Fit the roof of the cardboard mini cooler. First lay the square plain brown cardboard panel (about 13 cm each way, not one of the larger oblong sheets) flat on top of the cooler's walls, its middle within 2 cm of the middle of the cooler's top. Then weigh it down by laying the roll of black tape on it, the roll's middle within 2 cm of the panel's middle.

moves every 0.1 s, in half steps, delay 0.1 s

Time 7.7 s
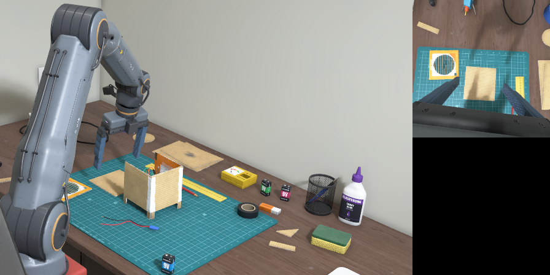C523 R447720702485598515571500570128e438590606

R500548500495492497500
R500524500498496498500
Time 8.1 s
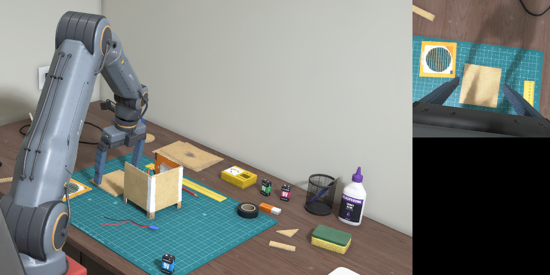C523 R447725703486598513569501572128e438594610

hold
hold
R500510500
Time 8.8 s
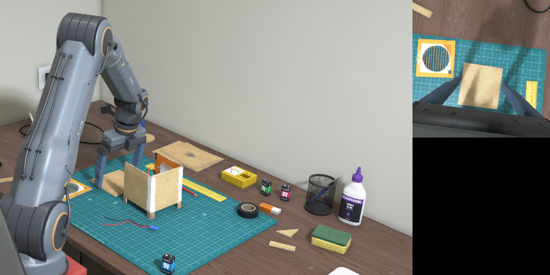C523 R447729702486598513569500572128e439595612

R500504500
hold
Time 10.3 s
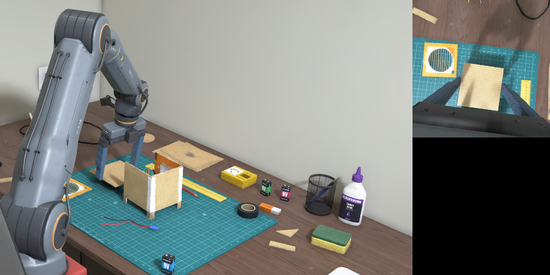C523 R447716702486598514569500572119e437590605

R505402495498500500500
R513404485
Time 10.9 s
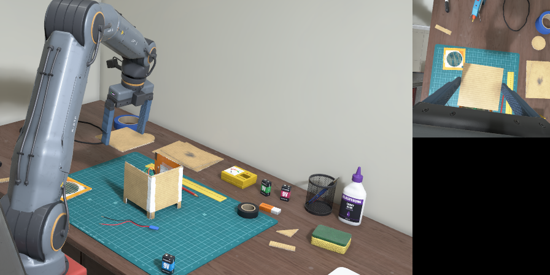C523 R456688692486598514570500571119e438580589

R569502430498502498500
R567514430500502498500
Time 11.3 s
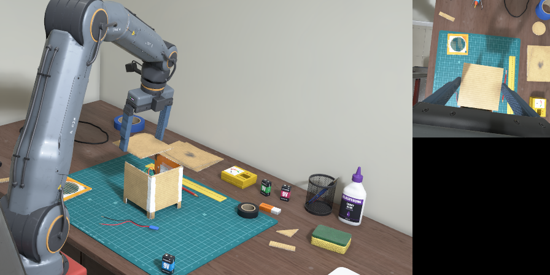C523 R469689679486598514571500571119e441577580

R530516469
R514508487500502498500
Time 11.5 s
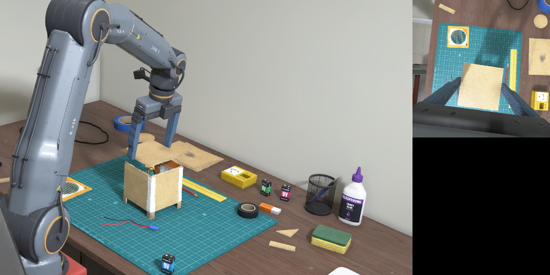C523 R474692674486598514571500571119e441577579

R503500497
hold
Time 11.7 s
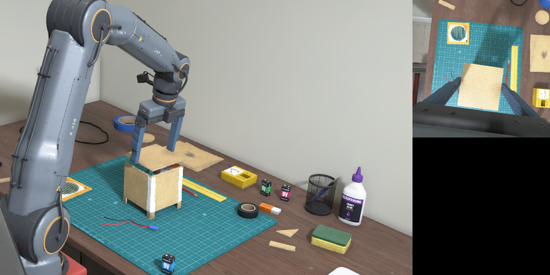C523 R475692673487598514571500570119e441577579

R500500500
hold
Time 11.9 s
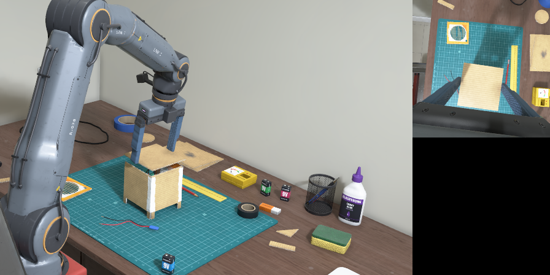C523 R475692673487598514571499570119e441577579

hold
R500510500
R498522500
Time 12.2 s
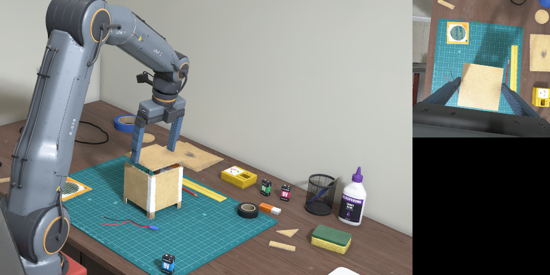C523 R475694673487598514571500570119e441577579

R498522500
R500516500500500500510
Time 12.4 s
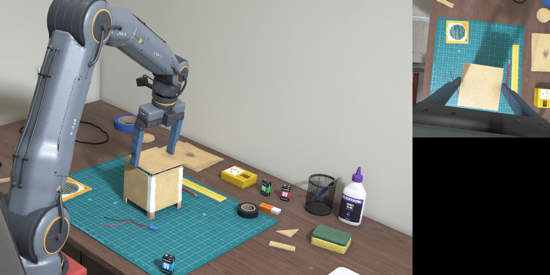C523 R475696673487598514571500570119e442577580

R500510500
hold
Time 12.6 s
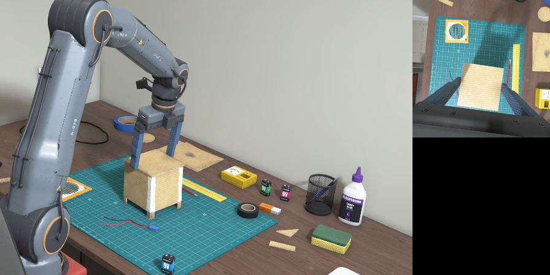C523 R475697673487598514571500570119e442578581

hold
hold
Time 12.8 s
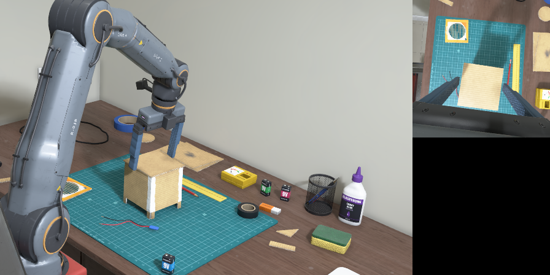C523 R475697673487598514571500570128e442578581

hold
R504482499500502502500
R512466499502508502500
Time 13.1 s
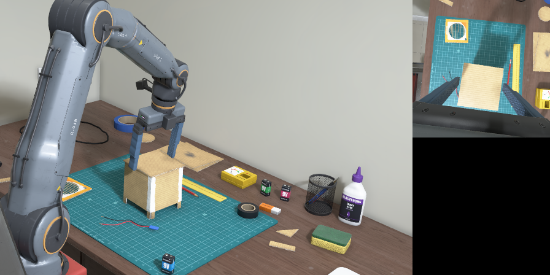C523 R475694673487598514572500569128e442577580

R541464499504518501500
R569470499506528501462
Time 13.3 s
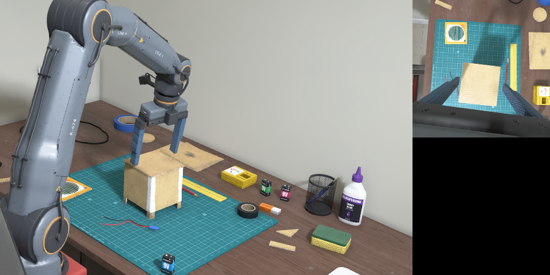C523 R479691673487598516576499565128e442577578

R585480498508534500500
R591486497508536500500
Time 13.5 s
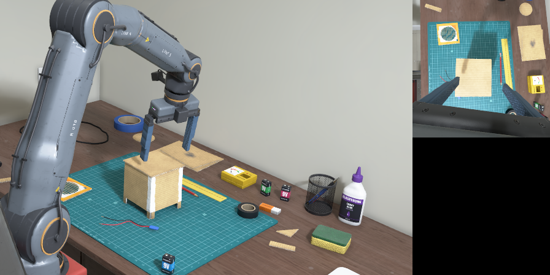C523 R491688673490597522586497551128e445577577

R593496496509534502500
R593502496508534500500
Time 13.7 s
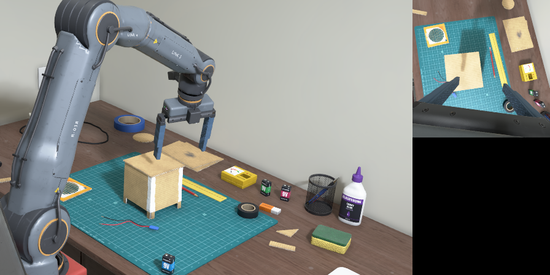C523 R499688673491596525591497542128e448578577

R593508496508536500500
R593514496508536500500
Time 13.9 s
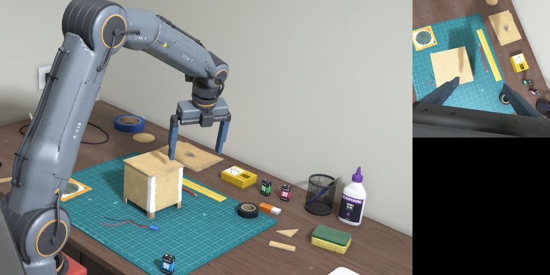C523 R511689672495595530597497526128e451579578

R593522496508536500500
R589528495508536500500
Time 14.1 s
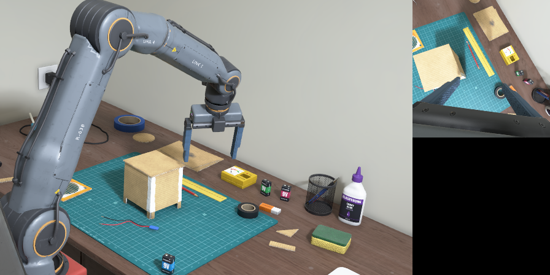C523 R522692672499594533599497512092e456581579

R585536496508536500500
R581544497508536500500
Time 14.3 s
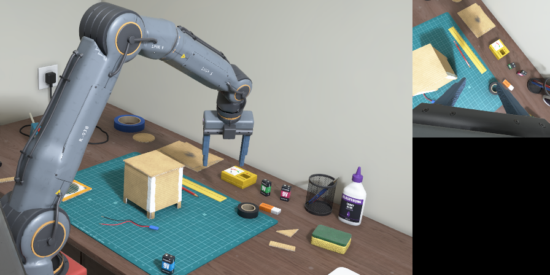C523 R531696671503593536600497498090e460583580

R573556496508534500500
R563566497508534500500
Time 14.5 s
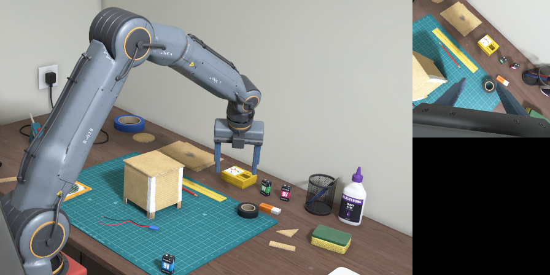C523 R539703671508592538599498485090e465585582

R549576498508536500500
R536576498508534498500
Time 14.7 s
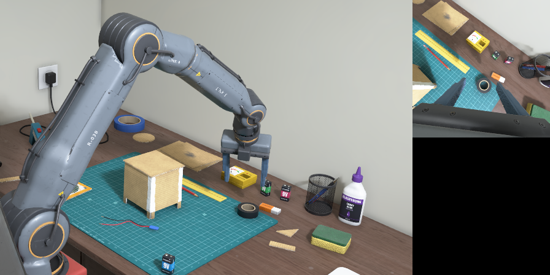C523 R543709671511591539597499475090e469588584

R522566499508528498500
R510550500506520499500
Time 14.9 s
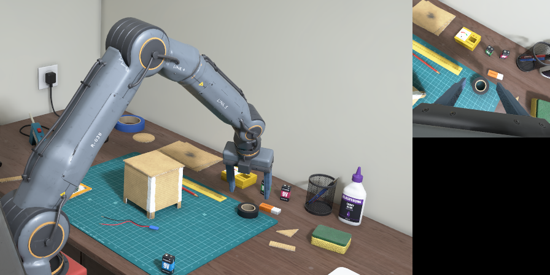C523 R546718671517590540593500462090e471591586

R504528499504512499500
R500512500
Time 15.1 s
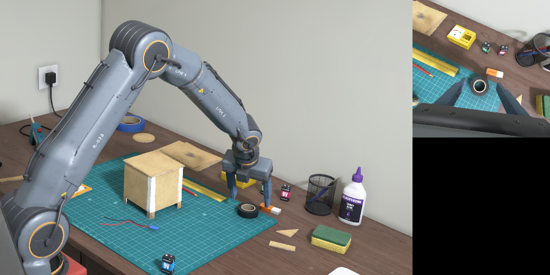C523 R546721671518590541591500459090e472592587

R500502500
hold
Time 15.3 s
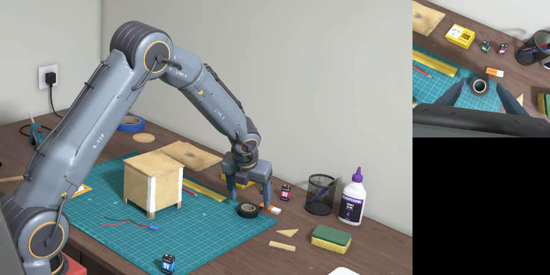C523 R546721671518589541591500459090e472592587

hold
R497512503
R495526503
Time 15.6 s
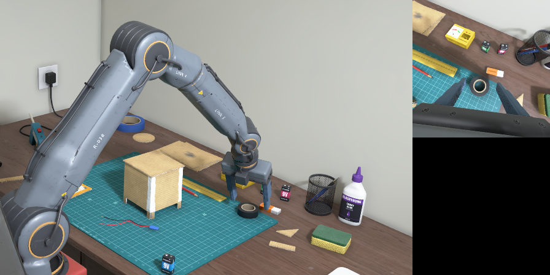C523 R546721671518589541591500459090e472592588

R497530503
R500526500
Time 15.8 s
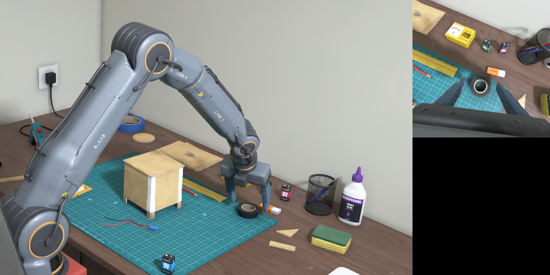C523 R546725671518589541591500459090e473593589

R500516500
hold
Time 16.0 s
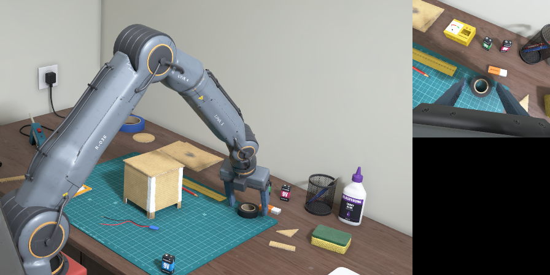C523 R546728671518589541591500459090e474594590

hold
hold
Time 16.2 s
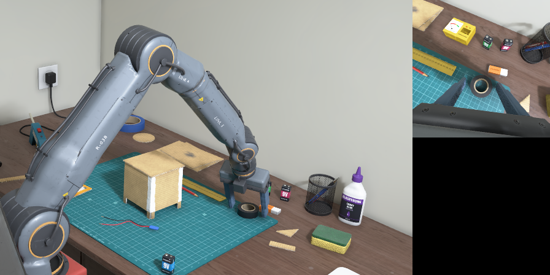C523 R546728671518589541591500459090e474594590

R500500500500500500468
hold
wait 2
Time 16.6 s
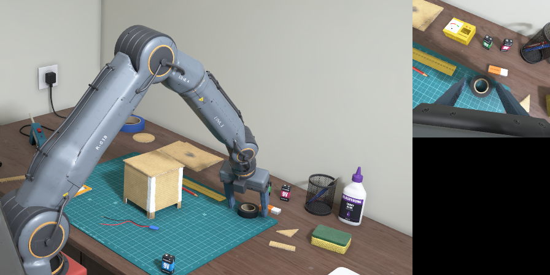C523 R546728671518589541591500459067e474594590

hold
R500500500500500500495
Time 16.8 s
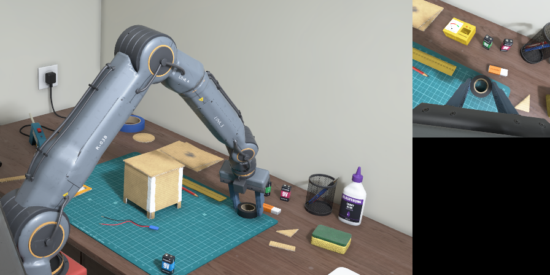C523 R546728671518589541591500459061e474594590

R500490500
R500472500
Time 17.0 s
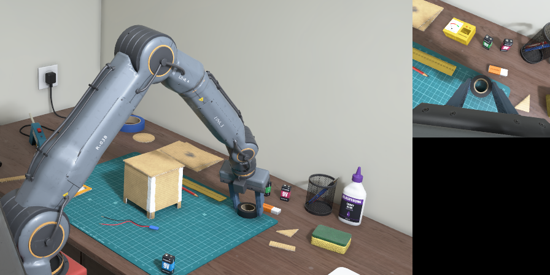C523 R546727671518589541591500459060e474594589

R496446499500498500500
R488420501500496500500
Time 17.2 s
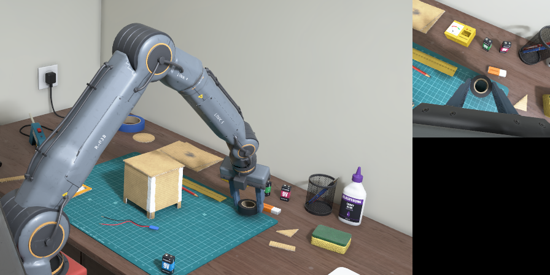C523 R545721671518589541591500460060e472592587

R474408502498494500500
R460406503498492500500
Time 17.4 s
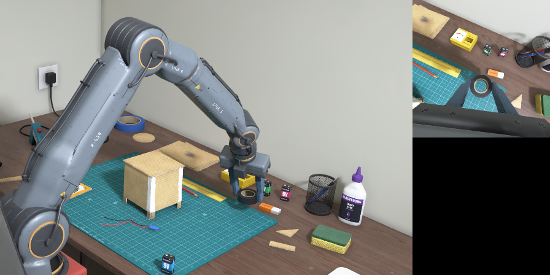C523 R541709672517590541593499462060e467587584

R443414502500492500500
R427426504500492502500
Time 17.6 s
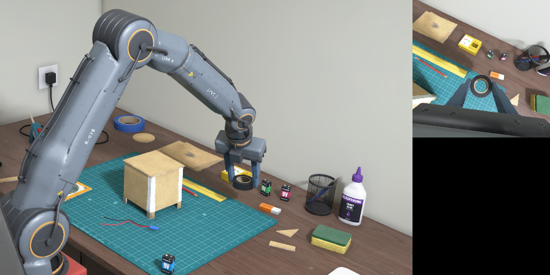C523 R534699672516589542594499465060e461583580

R415440504500492502500
R409454503500492500500
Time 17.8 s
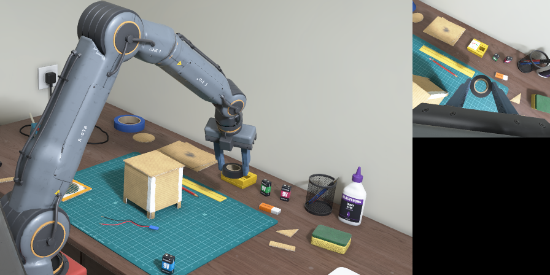C523 R525693672515589542595499468060e454579576

R400464503500494502500
R397474504500494502500
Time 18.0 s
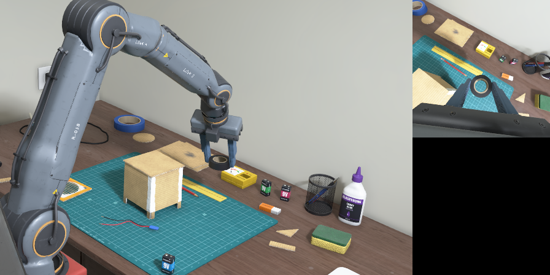C523 R516690672514589543595500469060e447576572

R397486506500492502500
R395492506498492502500
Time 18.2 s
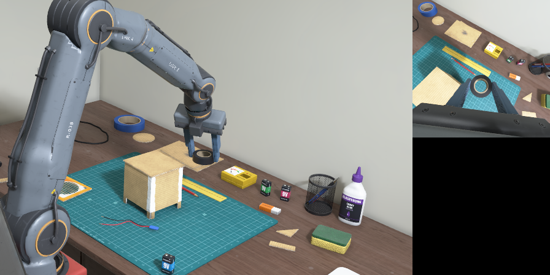C523 R502689673512589543596500472060e441574568

R395498504498492500500
R395504504500492500500
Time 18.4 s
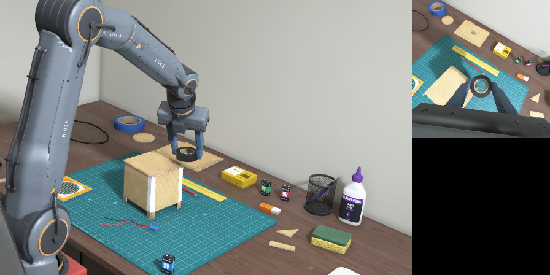C523 R490689673512590543597499475060e437572566

R407508504500494502500
R427508504500496502500
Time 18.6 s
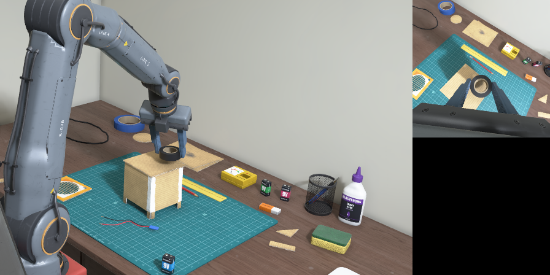C523 R481690674511590543597499477060e433572563

R451506502500496502500
R478504501
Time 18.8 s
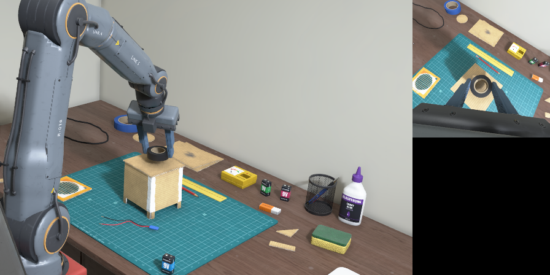C523 R477690674510590543598500478060e432571562

hold
R500500500
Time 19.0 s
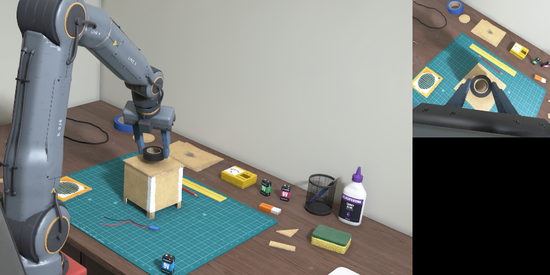C523 R476690674510590543598500478060e432571562

hold
hold
R502508498
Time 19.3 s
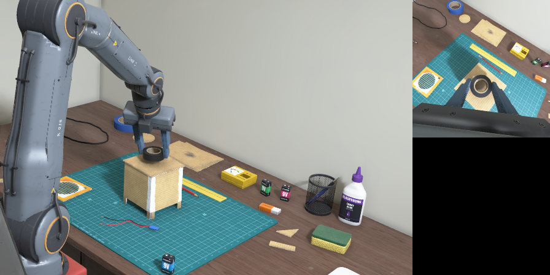C523 R476691674510590543598500478060e432571562

R503516495
R503518497
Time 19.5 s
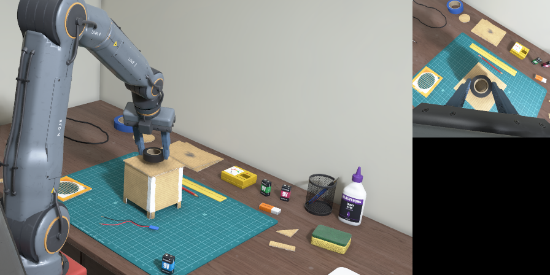C523 R476692673510590543598500478060e432571563

R502516500500500500535
R500510500
